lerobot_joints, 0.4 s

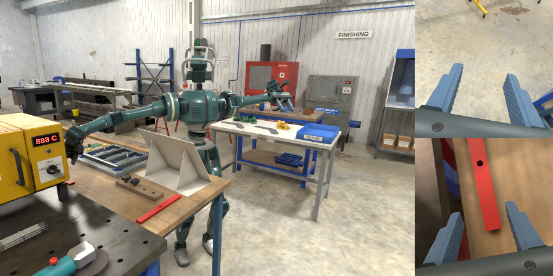R joints -41 77 44 60 -129 97 109, 155 -797 112, -44 -28 -85, -52 85 -1, 50. L joints 118 72 -93 116 -106 60 40, 535 290 396, 83 -17 -53, -19 -98 2, 49. Torso joints 433. Base. Camera 1553 -679 619, -86 42 -28, 43 90 2
{"right_j1.pos": -41.1, "right_j2.pos": 77.3, "right_j3.pos": 44.2, "right_j4.pos": 59.6, "right_j5.pos": -129.4, "right_j6.pos": 97.1, "right_j7.pos": 108.6, "right_grip.pos": 46, "left_j1.pos": 117.8, "left_j2.pos": 72.0, "left_j3.pos": -92.7, "left_j4.pos": 115.7, "left_j5.pos": -105.5, "left_j6.pos": 59.7, "left_j7.pos": 40.2, "left_grip.pos": 45, "t1.pos": 433.1, "forward.pos": 0.0, "left.pos": 0.0, "turn_left.pos": 0.0}

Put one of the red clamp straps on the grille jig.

{"right_j1.pos": -40.2, "right_j2.pos": 77.8, "right_j3.pos": 39.4, "right_j4.pos": 58.7, "right_j5.pos": -127.0, "right_j6.pos": 94.0, "right_j7.pos": 109.8, "right_grip.pos": 46, "left_j1.pos": 117.8, "left_j2.pos": 72.0, "left_j3.pos": -92.7, "left_j4.pos": 115.7, "left_j5.pos": -105.5, "left_j6.pos": 59.7, "left_j7.pos": 40.2, "left_grip.pos": 45, "t1.pos": 433.1, "forward.pos": 0.0, "left.pos": 0.0, "turn_left.pos": 0.0}
